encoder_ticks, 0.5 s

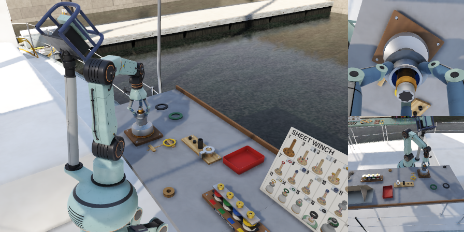R joints -21 -17 121 -5 65 44, 275 93 149, 0 -1 -100, 93 -36 0, 47, tips 0 -31 146, 25 16 146, -29 17 146. Torso joints 140. Base. Camera -743 -1010 941, 67 56 -49, 62 -78 -5
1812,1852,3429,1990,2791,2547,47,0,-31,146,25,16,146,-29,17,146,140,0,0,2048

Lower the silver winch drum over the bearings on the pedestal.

1811,1853,3428,1989,2792,2548,58,0,-37,146,32,19,146,-33,19,146,140,0,0,2048
